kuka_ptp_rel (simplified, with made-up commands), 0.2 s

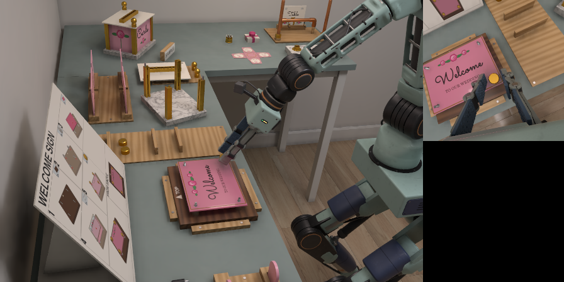R joints -20 8 -18 123 -15 20 -154, 541 -15 75, 50 -11 -86, -19 -98 1, 35. Torso joints 187. Base. Camera 823 893 761, -21 -80 -57, -97 21 6

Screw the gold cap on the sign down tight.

PTP_REL {A1 2.95, A2 1.58, A3 2.14, A4 -3.54, A5 5.86, A6 5.09, A7 -5.60}
